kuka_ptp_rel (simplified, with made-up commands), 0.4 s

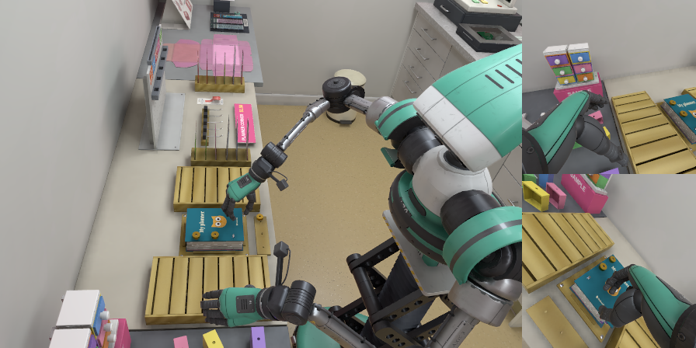R joints 68 72 -82 116 51 -48 42, 480 -242 62, 0 0 -100, 97 26 0, 30, tips 15 24 124, 23 69 126, 6 69 125, -10 40 66, -21 39 60. L joints 31 24 -14 107 44 -78 37, 547 114 171, 0 -56 -83, -100 0 -1, 96, tips 15 12 123, 21 -106 124, 4 -106 125, -13 -107 122, -28 -104 102. Torso joints 299. Base. Camera 640 632 1001, -18 -73 -65, -98 16 9

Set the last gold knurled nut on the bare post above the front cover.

R: PTP_REL {A1 -7.31, A2 13.47, A3 -2.92, A4 7.52, A5 -6.51, A6 10.53, A7 1.98}
R: GRIP(29.5)
L: PTP_REL {A1 0.09, A2 -0.06, A3 -0.08, A4 -0.14, A5 -0.05, A6 0.01, A7 -0.01}
